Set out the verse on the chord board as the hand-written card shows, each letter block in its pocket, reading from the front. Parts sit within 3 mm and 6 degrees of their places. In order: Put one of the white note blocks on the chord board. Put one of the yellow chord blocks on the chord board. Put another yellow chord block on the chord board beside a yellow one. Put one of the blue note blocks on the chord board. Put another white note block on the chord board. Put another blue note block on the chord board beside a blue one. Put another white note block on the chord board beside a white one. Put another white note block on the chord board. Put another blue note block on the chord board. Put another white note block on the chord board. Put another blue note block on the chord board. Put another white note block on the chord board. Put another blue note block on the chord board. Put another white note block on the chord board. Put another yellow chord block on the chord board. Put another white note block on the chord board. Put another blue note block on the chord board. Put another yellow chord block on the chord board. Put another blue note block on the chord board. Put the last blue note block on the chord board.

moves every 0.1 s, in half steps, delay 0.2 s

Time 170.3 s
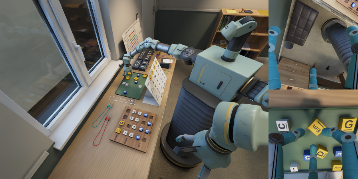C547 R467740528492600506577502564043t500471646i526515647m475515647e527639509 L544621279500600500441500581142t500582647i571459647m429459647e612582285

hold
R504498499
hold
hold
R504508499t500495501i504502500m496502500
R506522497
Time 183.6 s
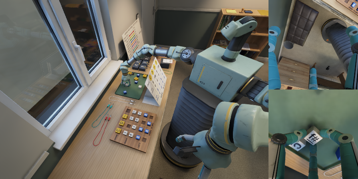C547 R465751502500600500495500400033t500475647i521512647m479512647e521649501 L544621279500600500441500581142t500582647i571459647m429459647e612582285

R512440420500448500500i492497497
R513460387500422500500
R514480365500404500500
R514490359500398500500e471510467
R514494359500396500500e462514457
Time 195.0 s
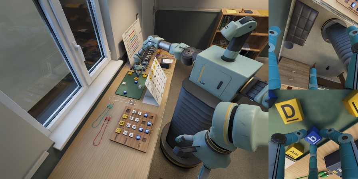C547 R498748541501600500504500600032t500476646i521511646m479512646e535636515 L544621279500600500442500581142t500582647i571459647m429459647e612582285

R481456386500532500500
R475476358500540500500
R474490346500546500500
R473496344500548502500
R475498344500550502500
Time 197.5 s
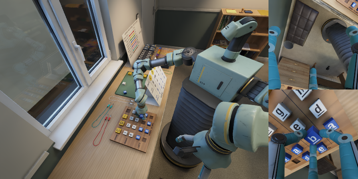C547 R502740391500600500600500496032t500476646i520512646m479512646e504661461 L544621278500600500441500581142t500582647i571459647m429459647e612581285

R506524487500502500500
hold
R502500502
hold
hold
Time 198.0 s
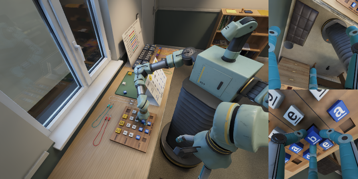C547 R505745384500600500600500491032t500476646i520512646m478512646e504667452 L544621278500600500441500581142t500582647i571459647m429459647e613581285

hold
hold
R500498502
Ri494497497
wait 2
R502504502498500502500
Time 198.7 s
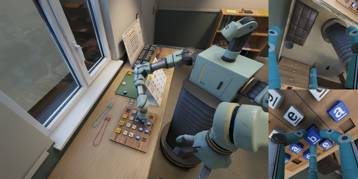C547 R505745384500600500600500491032t500476646i520512646m479512646e504667452 L544621278500600500441500581142t500582647i571459647m429459647e613581285

R504510503496498503500
R504512503
R504510503
R502508502
R502508500
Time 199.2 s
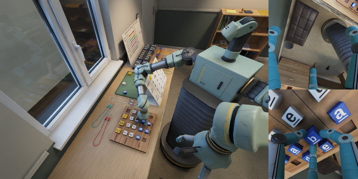C547 R505747384500600498600500492032t500476646i520512646m479512646e505668453 L544621278500600500441500581142t500582647i571459647m429459647e613581285

R502506500
hold
hold
hold
R502498502t500503499i496498499m506497498
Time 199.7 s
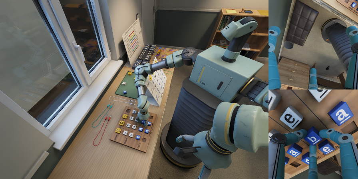C547 R505748384499600498600500492032t500476646i520512646m478512646e506669453 L544621278500600500441500581142t500582647i571459647m429459647e613581285

R502500502t500501500i499499500m502499500
Rt500499500i501500500m499500500
R502500502t500498500i502501500m498501500
R502496500t500497500i503502500m497502500
R502490500t500497500
R502474500
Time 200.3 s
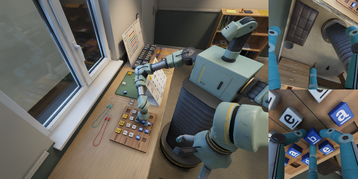C547 R505749384499600498600500492035t500475646i521512646m477512647e506669453 L544621278500600500441500581142t500582647i571459647m429459647e613581285

R501460506t500498500i502501500
R490450530500498500500i502501500e487462526
R476450560500494500500t500499500m499501499
R459462598502490500500t500499500
R448476626502486500500
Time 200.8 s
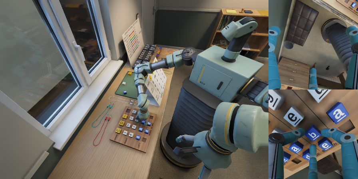C547 R505744385499600498600501492041t500471646i524514646m475514647e504666455 L544621278500600500441500581142t500582647i571459647m429459647e613581285

R442488645500484500500
R443494651500484500500
R450496654500482500500
R456498655502482500500
R464496658502482500500
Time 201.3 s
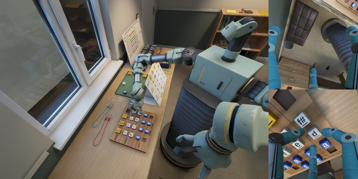C547 R494739411500600499600500502043t500470646i525515646m474515646e508655477 L544621279500600500441500581142t500582647i571459647m429459647e613581285

R475498659502482500500
R485496661500482500500
R493498662500482502500
R499496663500482502500
R505496663502482500500
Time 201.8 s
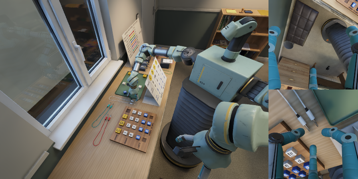C547 R486739446500600499599500515043t500470646i525515646m474515646e519645499 L544621279500600500441500581142t500582647i571459647m429459647e612581285

R509496662502482500500
R513496662502482500500
R513498662500482500500
R513496662500482500500
R513498658500484500500
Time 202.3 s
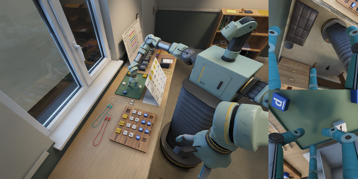C547 R487739481500600500596500528043t500470646i525515646m474515646e531633513 L544621279500600500441500581142t500582647i571459647m429459647e612582285

R514498649502484502500
R511502632502486502500e513498510
R511504612502488502500
R507512580500492500500
R507516556
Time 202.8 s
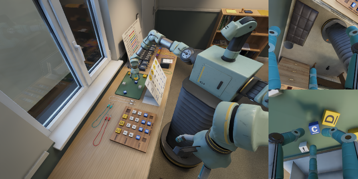C547 R490739515500600500592500540043t500470646i525515646m474515646e537627517 L544621279500600500441500581142t500582647i571459647m429459647e612582285

R504514528
R504506512
hold
hold
hold
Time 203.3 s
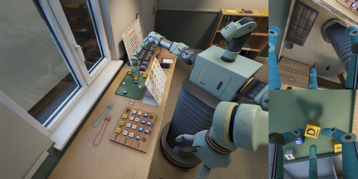C547 R491742527500600500590500543043t500470646i525515646m474515646e536630517 L544621279500600500441500581142t500582647i571459647m429459647e612582286

hold
hold
R504498497
hold
hold
R504496499
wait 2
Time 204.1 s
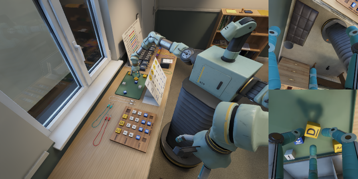C547 R491742526500600500590500543043t500470646i525515646m474515646e537630517 L544621279500600500441500581142t500582647i571459647m429459647e612582286

R504508499t500495500i505503500m496502500
R504520501
R504532499
R502536500t500499500
R502534500
R504526499
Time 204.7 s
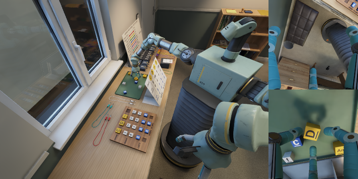C547 R491746527500600500590500543053t500465646i530517646m470517646e535632516 L544621279500600500441500581142t500582647i571459647m429459647e612582286

R504514499
hold
hold
hold
hold
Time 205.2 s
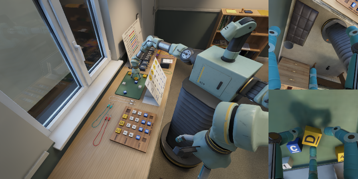C547 R491751527500600500590500543053t500465646i530518646m470517646e533636514 L544621279500600500441500581142t500582647i571459647m429459647e612582286

R500498500t500505500i496498500m504498500
hold
R502500500t500505500
Rt500505500i496498500m504498500
R504500499t500505500i496498500
R502496500t500499500i499499500m504498500
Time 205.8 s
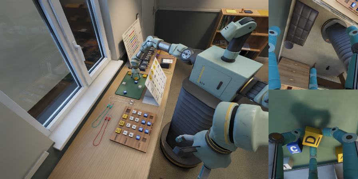C547 R491751527500600500590500543045t500471646i527516646m473515646e532636514 L544621279500600500441500581142t500582647i571459647m429459647e612582286

R504478499t500503499i497498499m503499499
R504456497t500506498i493496498m506497498
R501436480500504500500
R496430454500510500500t500506498m506496498
R488442413500522500500i493495497
R482460377500534500500
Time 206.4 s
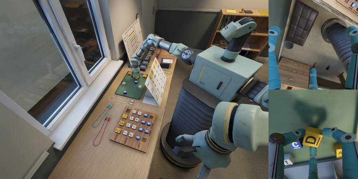C547 R491746526500600500591500543041t500472647i526515647m475514646e535632516 L544621279500600500441500581142t500582647i571459647m429459647e612582286

R478480350500542500500m507497498
R475492340500546500500
R475498338500546502500
R475498340500546502500
R477496340498546502500e448550454
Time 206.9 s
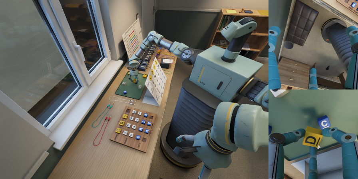C547 R487738501501600500598499520041t500473646i525515646m475514646e535630515 L544621278500600500441500581142t500582647i571459647m429459647e612582286

R477494340498548500500e440550441
R477494340498548500500
R477496340500546500500
R477498340500546500500
R477498340500546500500
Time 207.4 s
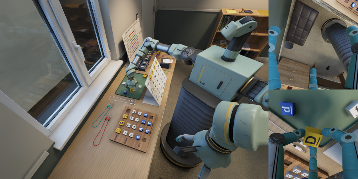C547 R480738466500600500599500486041t500473646i526515646m475514646e524640506 L544621279500600500441500581142t500582647i571459647m429459647e612581285

R477498344500546500500
R478500352500542502500
R483506369500536502500
R486514393500528500500
R493526428500518500500
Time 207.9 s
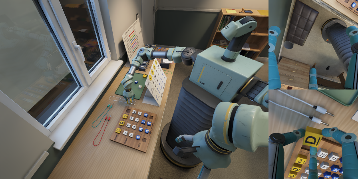C547 R474739432500600500589500454041t500473646i526515646m475514646e511651486 L544621278500600500441500581142t500582647i571459647m429459647e612581285

R497532460
R500524486
R501510496
hold
hold
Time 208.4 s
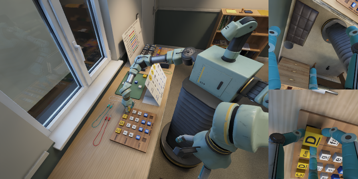C547 R472744416500600501582500442041t500473646i526515646m475514646e506658472 L544621278500600500441500581142t500582647i571459647m429459647e613581285

Ri493496498
R504498499
R504502499498498500500
R502506502
R502508502498498500500
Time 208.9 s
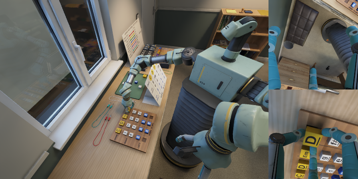C547 R472745416500600500582500442041t500473646i526515646m475514646e506658472 L544621278500600500441500581142t500582647i571459647m429459647e613581285

R502508502
R504508499
R502508500
hold
hold
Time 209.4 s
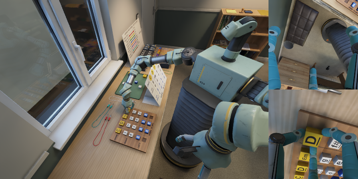C547 R472747416500600499582499443041t500473646i526515646m475514646e507659472 L544621279500600500441500581142t500582647i571459647m429459647e613581285

hold
R504498499t500504499i494497498m505497498
Rt500501500i498499500m502499500
R504500499t500499500i501500500m499500500
Rt500498500i502501500m498501500
R502496500t500497500i503502500m497502500
R502488500t500496500i504502500m497502500
